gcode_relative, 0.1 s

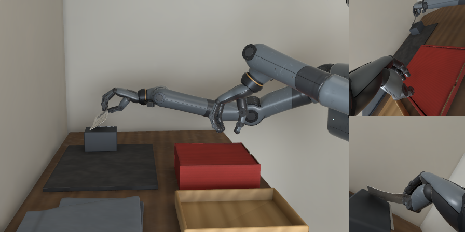R 852 -513 154, 72 -16 -68, 66 -15 74, 0, tips 18 41 120, 24 53 122, 6 57 123, -13 55 121. L 523 60 179, 4 1 -100, -85 52 -3, 29, tips 17 -24 123, 26 -69 124, 6 -69 124, -15 -70 121. Base. Camera 917 1429 454, -17 -97 -17, -99 17 0

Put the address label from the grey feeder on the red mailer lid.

T1 G91 G1 X-0.8 Y3.0 Z12.2
T1 M100 (thumb) 0.0 1.0 0.1
